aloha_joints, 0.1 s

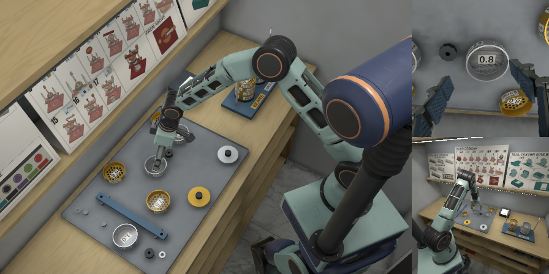R joints -28 50 22 91 -24 29 -2, 464 437 86, 12 22 -97, -88 47 -1, 91. Torso joints 386. Base. Camera -323 571 1252, 55 -22 -81, -37 -93 0
[-0.488, 0.874, 0.380, 1.584, -0.417, 0.509, -0.035, 0.66, 0.386, 0.000, 0.000, 0.000]

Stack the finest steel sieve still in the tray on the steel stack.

[-0.528, 0.913, 0.359, 1.549, -0.425, 0.500, -0.011, 0.66, 0.386, 0.000, 0.000, 0.000]
